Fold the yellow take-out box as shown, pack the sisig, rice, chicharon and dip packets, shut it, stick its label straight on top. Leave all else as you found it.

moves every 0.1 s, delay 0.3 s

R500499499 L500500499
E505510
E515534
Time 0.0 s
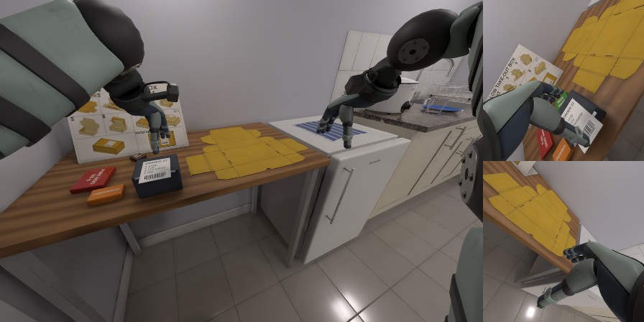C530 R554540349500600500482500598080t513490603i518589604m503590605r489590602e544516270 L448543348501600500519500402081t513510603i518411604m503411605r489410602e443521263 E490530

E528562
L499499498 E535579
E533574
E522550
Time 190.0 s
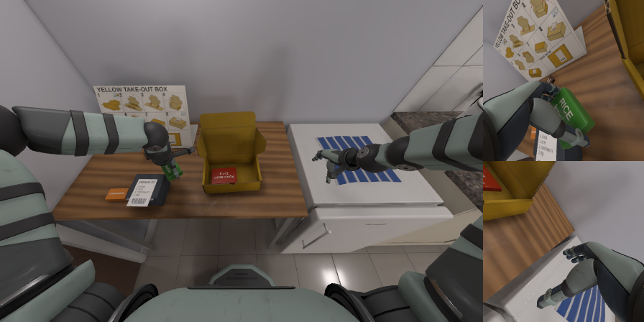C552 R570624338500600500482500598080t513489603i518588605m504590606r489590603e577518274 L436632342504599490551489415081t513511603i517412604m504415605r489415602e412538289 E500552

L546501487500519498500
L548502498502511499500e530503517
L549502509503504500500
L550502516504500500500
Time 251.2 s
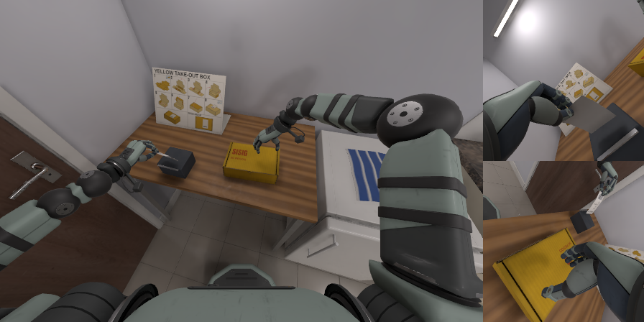C552 R524627364514599505401514498063t513501605i518577605m503578605r489577602e567546304 L418614350518577562479564426000t513465604i520458605m505456604r491464547e372585239 E500552

R546499503500515500500 L546495509501498500500
R557499504500518501500 L556495510500498501500
R553500504500517501500 L556496510500497501500
R531499502501510500500 L554497510500497500500
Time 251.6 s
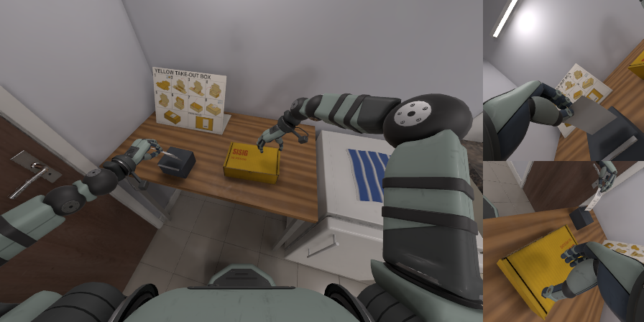C552 R531627365515599504401515506063t513501605i518577605m503578605r489577602e570546303 L426614352517577562480564426000t513465604i520458605m506456604r491464547e373582242 E500552

R509499499 L552498510500498499500e532477557
L551498510500498500500e536482553
R498499499500500500500 L552498510501498500500e542483550
R500499499 L554498510501498500500e547486546
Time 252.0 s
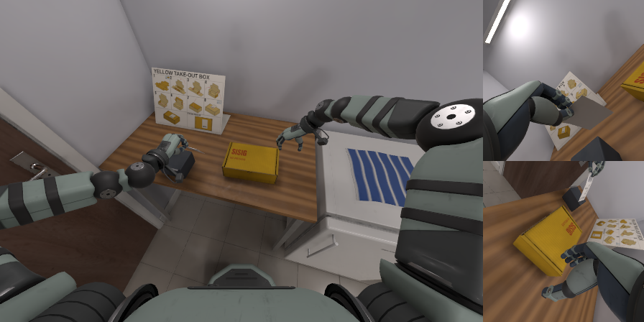C552 R547627367515599502404514525063t513501605i518577605m503578605r489577602e579545298 L451613357515577562483564425000t513465604i520458605m506456604r491464547e382563273 E500552

L555499510500498501500e548496542
L555499510500498501500
L553499510500498500500
L552501510500497500500
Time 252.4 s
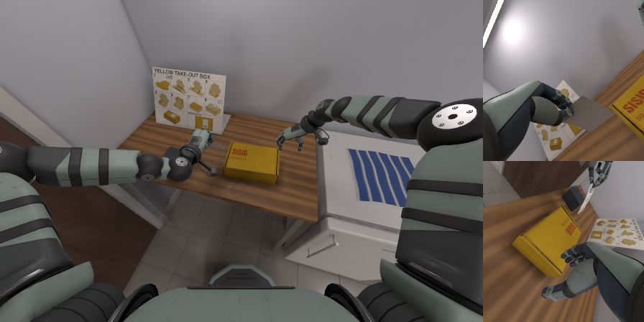C552 R547627367515599502404514525063t513501605i518577605m503578605r489577602e580545298 L472612362513576563484564425000t513465604i520458605m506456604r491464547e397558289 E500552

L552502510500497500500
L552502510500498500500e551524519
L549502509500498500500e549519512
L530501504e531510506
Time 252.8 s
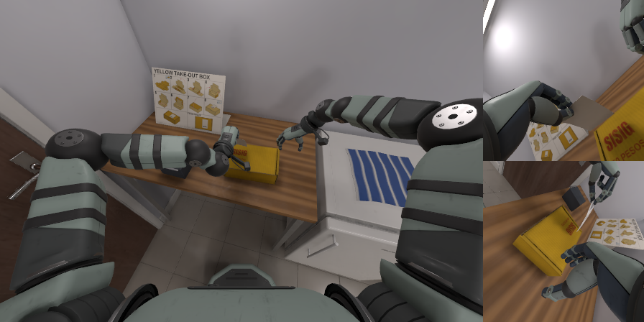C552 R547627366515599502404514525063t513501605i518577605m503578605r489577602e580545298 L495613367510577563487564424000t513465604i520458605m506456604r491464547e418565304 E500552

hold
hold
hold
hold
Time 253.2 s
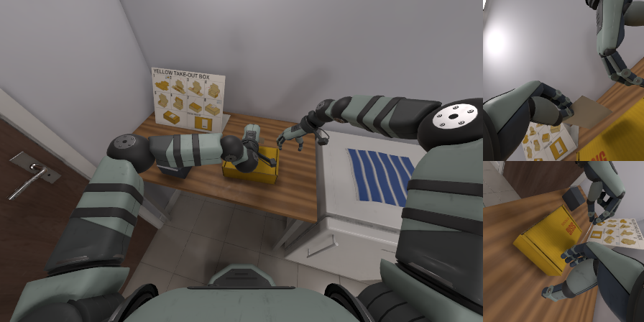C552 R547627366514599502404513525063t513501605i518577605m503578605r489577602e579545298 L511614370509577563489564424000t513465604i520458605m506456604r491464547e436574310 E500552

hold
hold
hold
L498499498
